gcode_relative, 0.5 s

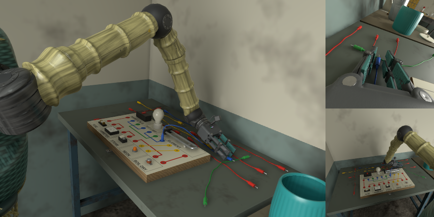R 741 -552 32, -32 -86 -40, -94 34 0, 26. Base. Camera -308 -840 566, 82 47 -33, 51 -86 5

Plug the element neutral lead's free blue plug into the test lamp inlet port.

G91 G1 X0.4 Y0.3 Z-4.1 A0.2 B0.3 C0.0 S25.2
